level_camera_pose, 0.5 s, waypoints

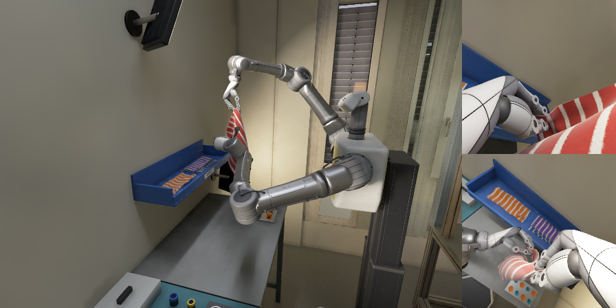R 33 149 1359, 48 87 -14, -83 50 25, 0, tips 17 44 135, 24 55 136, 7 51 136, -11 52 132. L -30 314 1368, 28 17 94, 96 0 -29, 0, tips 17 -42 135, 28 -51 135, 7 -54 137, -11 -51 131. Base. Camera 831, 0 28 96, 100 1 0
R508537590548587486417550525000t500500500i500500500m500500500r500500500 L492579592528517594596500471000t500500500i500500500m500500500r500500500 B500500500

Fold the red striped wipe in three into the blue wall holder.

R509537591546588486416548524000t503524491i497484493m499493496 L492578591528521594596501471000t503474490i493512494m499510495r500499501
